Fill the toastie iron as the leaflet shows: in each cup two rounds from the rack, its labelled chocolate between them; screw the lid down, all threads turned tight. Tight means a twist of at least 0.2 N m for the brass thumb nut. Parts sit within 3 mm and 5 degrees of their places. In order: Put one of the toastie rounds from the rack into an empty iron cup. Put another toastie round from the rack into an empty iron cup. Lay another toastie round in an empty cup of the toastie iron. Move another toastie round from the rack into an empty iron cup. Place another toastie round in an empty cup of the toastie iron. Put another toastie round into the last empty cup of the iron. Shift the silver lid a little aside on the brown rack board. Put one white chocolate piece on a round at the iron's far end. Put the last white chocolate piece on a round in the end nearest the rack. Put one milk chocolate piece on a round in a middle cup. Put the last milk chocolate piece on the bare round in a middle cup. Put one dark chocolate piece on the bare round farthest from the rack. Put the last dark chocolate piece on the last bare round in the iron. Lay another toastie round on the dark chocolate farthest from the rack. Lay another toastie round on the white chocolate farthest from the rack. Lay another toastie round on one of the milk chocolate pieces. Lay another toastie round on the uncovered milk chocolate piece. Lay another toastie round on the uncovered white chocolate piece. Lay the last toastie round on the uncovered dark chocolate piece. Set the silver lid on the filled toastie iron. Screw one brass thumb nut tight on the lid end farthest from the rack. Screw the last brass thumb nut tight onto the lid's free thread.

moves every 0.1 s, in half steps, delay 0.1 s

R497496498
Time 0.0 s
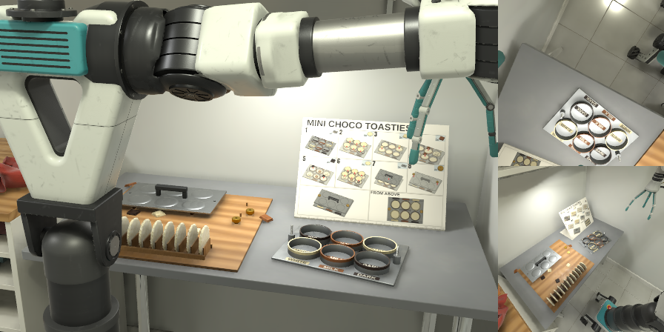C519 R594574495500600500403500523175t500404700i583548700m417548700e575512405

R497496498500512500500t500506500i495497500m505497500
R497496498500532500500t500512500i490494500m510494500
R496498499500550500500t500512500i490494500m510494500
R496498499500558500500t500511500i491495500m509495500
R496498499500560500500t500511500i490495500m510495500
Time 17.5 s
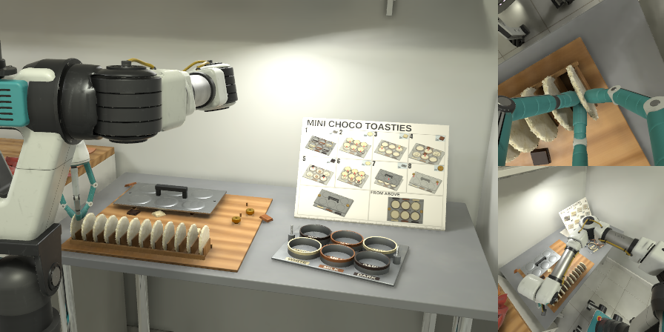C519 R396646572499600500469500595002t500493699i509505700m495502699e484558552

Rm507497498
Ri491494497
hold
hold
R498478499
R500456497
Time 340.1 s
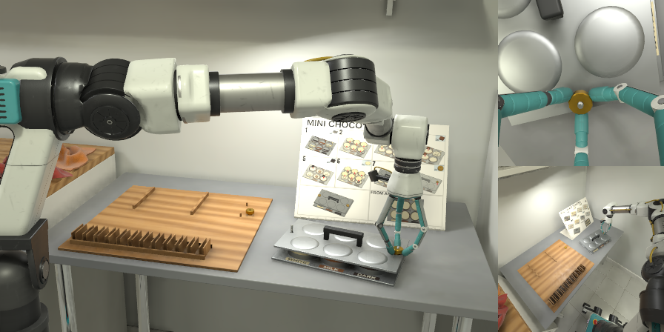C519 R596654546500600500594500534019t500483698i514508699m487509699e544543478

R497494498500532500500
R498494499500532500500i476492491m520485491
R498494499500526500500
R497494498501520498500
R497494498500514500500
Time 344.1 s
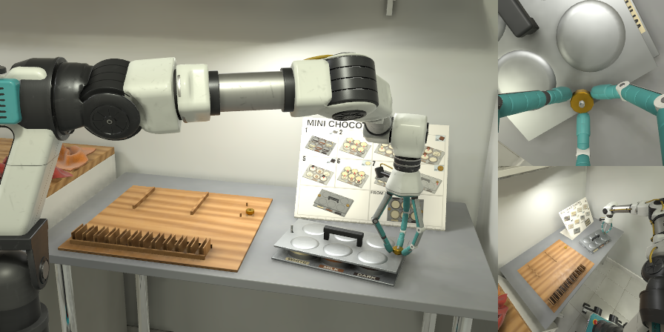C519 R596651546500600499600500506025t500481698i517509699m485512699e544541477

R497472498t500496501i503502500m495500500
hold
Rt500498501
hold
hold
hold
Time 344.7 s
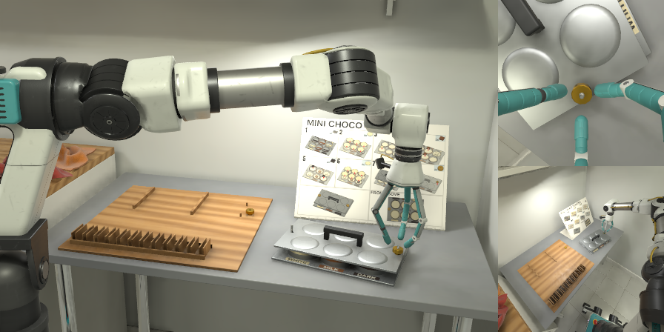C519 R596647546500600499600500506035t500476700i521512699m479512699e544539476

Rm499500500
R498496496
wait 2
R490480503500498500500t500499500i501501500m499500500
R479466512500492500500
R452460534501480498500
R426466552500468500500
R406478567500460500500
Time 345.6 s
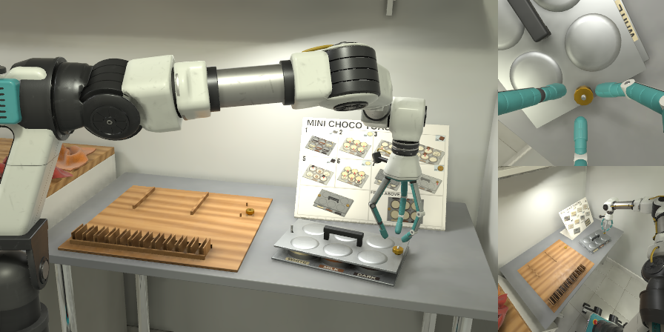C519 R593643548500600500599500511037t500475700i522512699m478512699e544537476

R397488575500456500500
R393494577502454501500
R394496579502454501500
R394498576502454501500
R394498576500454500500
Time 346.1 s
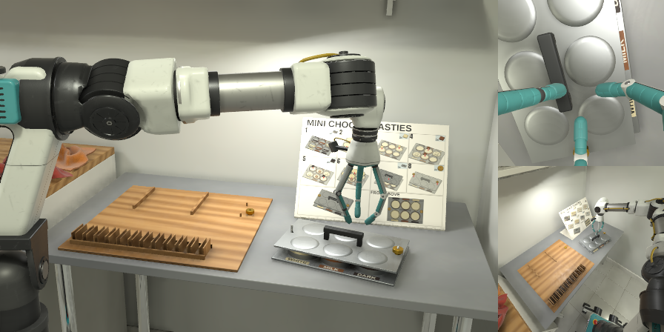C519 R569641567500600500589500545037t500475700i522512699m478512699e544546481

R394496576500454500500
R393496577500454500500
R394496579502454501500
R394498579502454501500
R393496577500454500500
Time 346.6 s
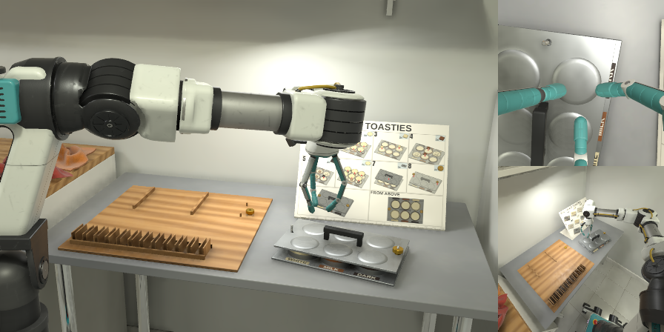C519 R547641584500600500568500573037t500475700i522512699m478512699e540563493

R393496577500454500500
R393496577500454500500e455556584
R394498576500454500500
R394500576500454500500
R396504577503454500500
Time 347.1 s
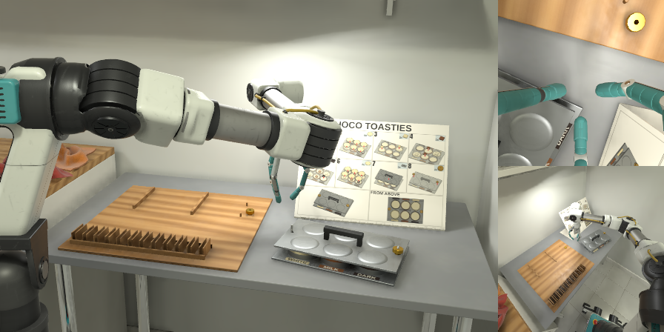C519 R524641602500600499539501592037t500475700i522512699m478512699e531576512

R406522570503458500500
R420542558503466500500
R445552537500478500500
R470548517500488500500
R488530506
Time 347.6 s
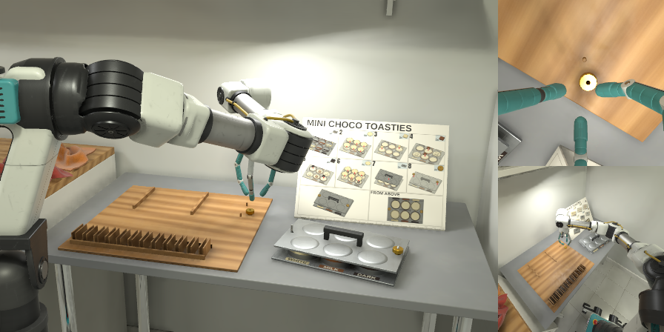C519 R507649615500600500514500599037t500475700i522512699m478512699e520583524

hold
hold
hold
hold
R498514496
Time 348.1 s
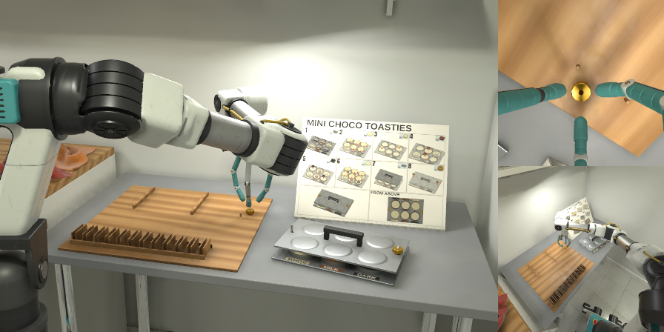C519 R506652615500600500513500599037t500475700i522512699m478512699e520584524

R497530498
R497542498
R498540499
R498526496
hold
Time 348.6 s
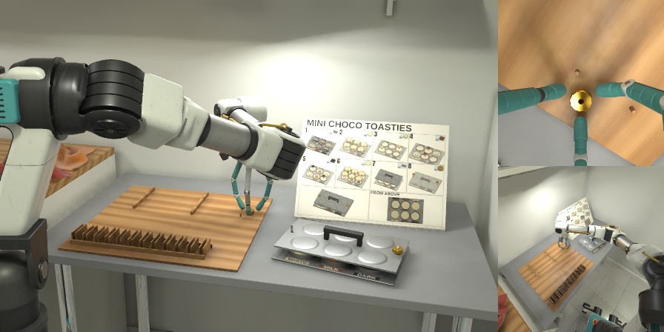C519 R506659615500600500513500599037t500475700i522512699m478512699e519586524

R500500497
Rt500503500i498499500m502499500
Rt500509500i493496500m507497500
Rt500501500i498499500m501500500
Rt500505498i493496498m507496498
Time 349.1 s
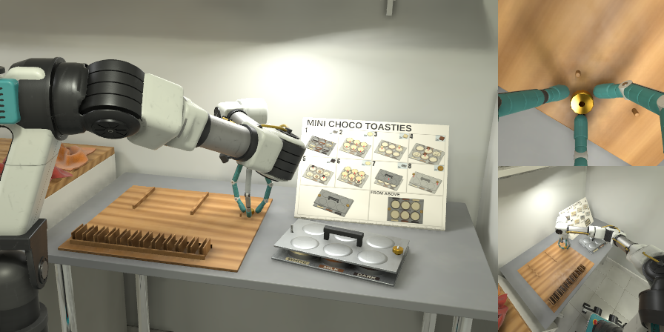C519 R506660615500600500513500599026t500481700i517510699m482510699e519587524

Rt500503500i498499500m501499500
Ri497498501m503498501
Rt500498501i500500501m499501501
Rt500502499i494497498m506497498
Rt500507497i490494496m510494496
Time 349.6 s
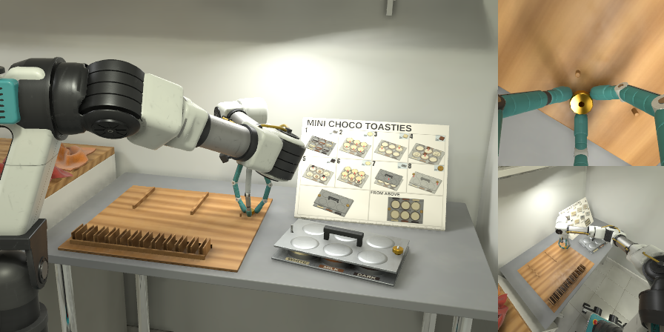C519 R506660615500600500513500599023t500482699i515509700m484509699e519587524

Rt500509497i488493495m512493496
Rm511494496
Rm511494496
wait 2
R497476498
R498454496500496500500
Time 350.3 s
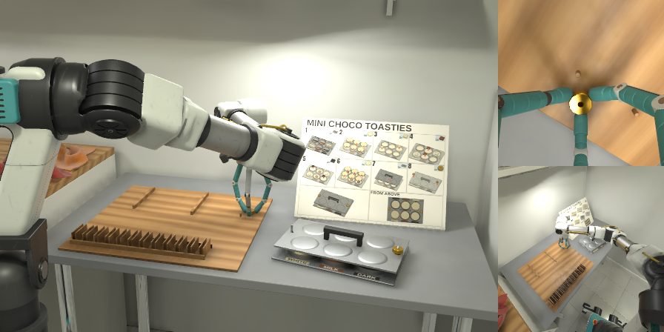C519 R506660615500600500513500599020t500483699i514508699m485508698e519587524

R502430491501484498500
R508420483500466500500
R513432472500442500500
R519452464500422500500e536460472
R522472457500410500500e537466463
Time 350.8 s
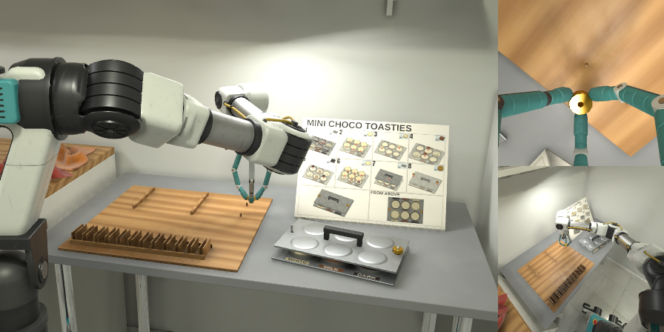C519 R508646612500600500489500599020t500483699i514508699m485508698e524580520

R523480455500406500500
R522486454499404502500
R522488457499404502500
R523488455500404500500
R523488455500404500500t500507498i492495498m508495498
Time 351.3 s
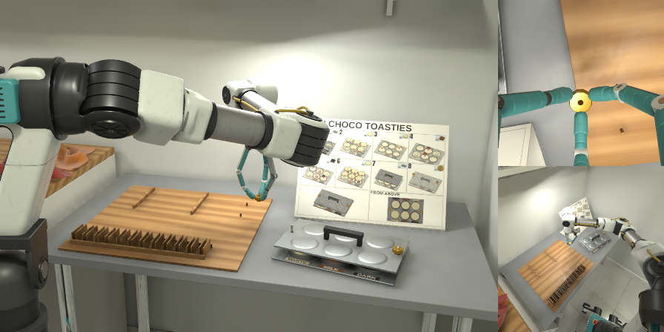C519 R513643604499600500432500573009t500487697i508505697m490506697e530575513

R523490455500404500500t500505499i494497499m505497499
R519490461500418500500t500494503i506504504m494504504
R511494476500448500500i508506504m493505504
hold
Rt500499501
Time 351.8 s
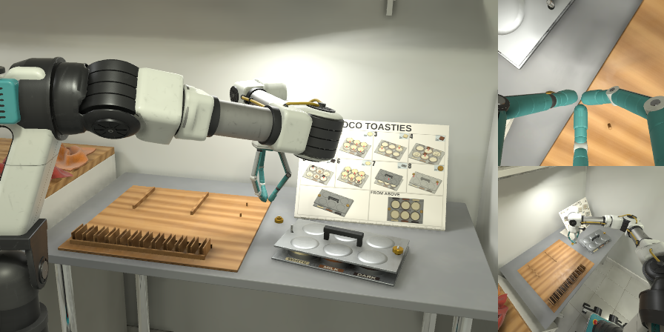C519 R517642596499600500401499517013t500486699i510506699m489506699e536569505

R497496498
R497496498
R498494499500504500500t500496500i503502500m497502500
R500488500500516500500t500491500i508504500m492505500
R503482502500534500500t500490500i509505500m491505500
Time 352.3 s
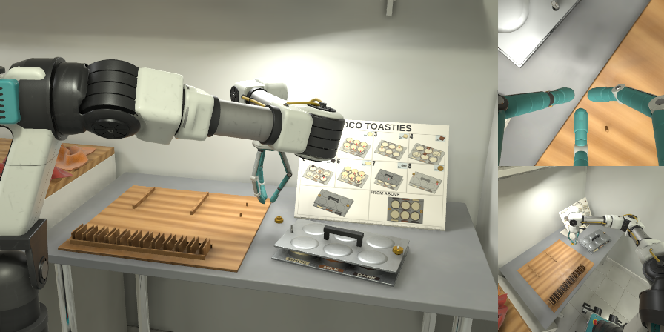C519 R518641596499600500402499519023t500481700i515509700m485509700e536569505

R504482505500556500500
R504488508500574500500
R506494509500586500500
R507496510498594499500
R507496510498596499500
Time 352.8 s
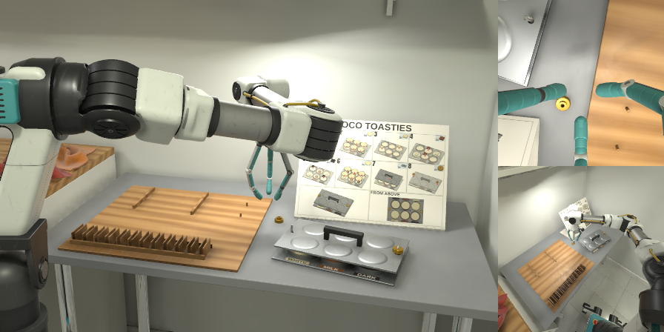C519 R519640598499600500425500567037t500475700i522513700m478512700e535571506

R507496510500596500500
R510496510501596498500
R508498509501596498500
R507498510500596500500
R507498510500596500500
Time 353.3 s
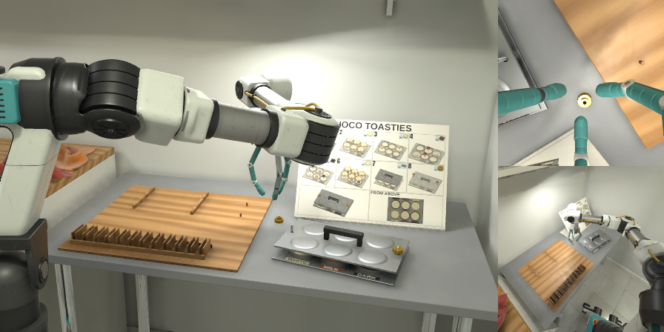C519 R521640600500600500488500599037t500475700i522513700m478512700e533573509

R507496510500596500500e492506514
R507496510500596500500
R507496510500596500500
R507498510500596500500
R507496510498596499500
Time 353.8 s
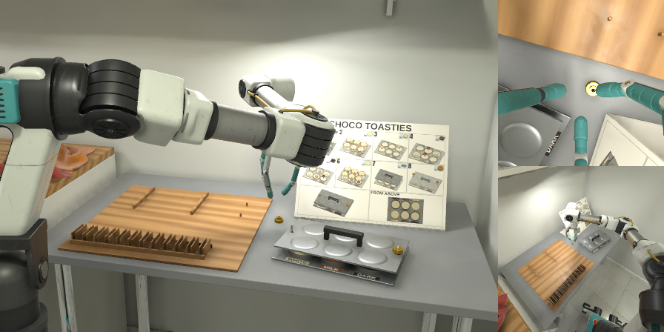C519 R523639603499600500551500586037t500475700i522513700m478512700e532574511

R507496510498596499500
R507496510501596498500
R508498509501596498500
R508502509501596498500
R506514509500592500500e488514513
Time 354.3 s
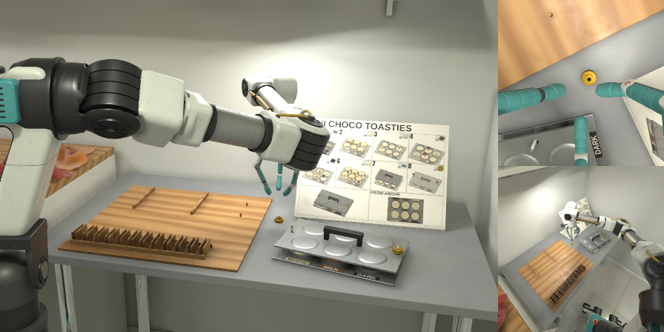C519 R525640605500600500595500530037t500475700i522513700m478512700e529577513

R506544509500582500500e487520510
R505566506500566500500
R502570501501542498500
R500554500501520498500
R498530499
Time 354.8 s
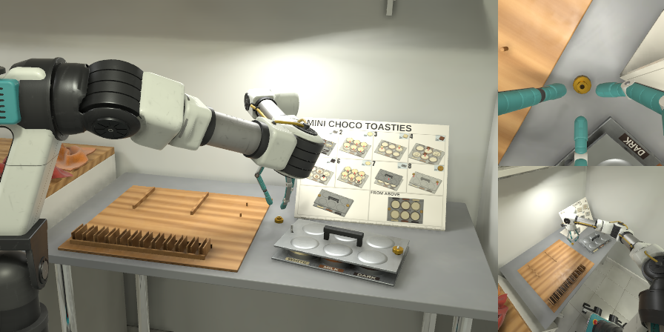C519 R527651607500600500598500480037t500475700i522513700m478512700e527582515

hold
hold
hold
hold
R497500498500494500500
R497506498500488500500
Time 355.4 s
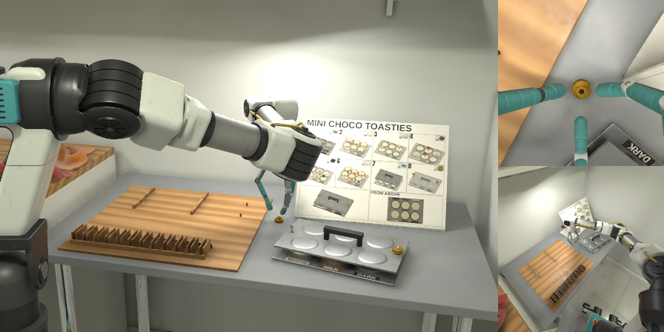C519 R527654608500600500598500479037t500475700i522513700m478512700e526583515

R498512499500482500500
R498514499500480500500
R498514499500478500500
R498514499500478500500
R498516499500480500500
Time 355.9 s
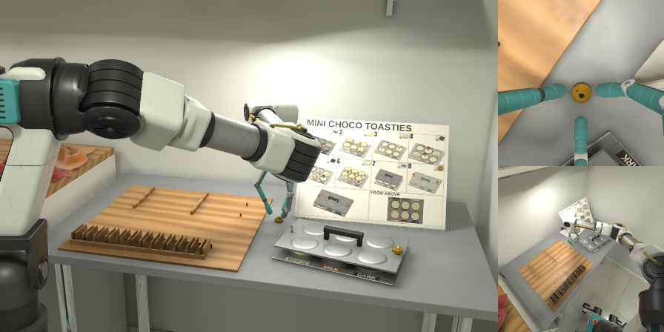C519 R527657608500600500600500493037t500475700i522513700m478512700e526584515

R498518499500482500500
R498520499
R498522499
hold
R497506498
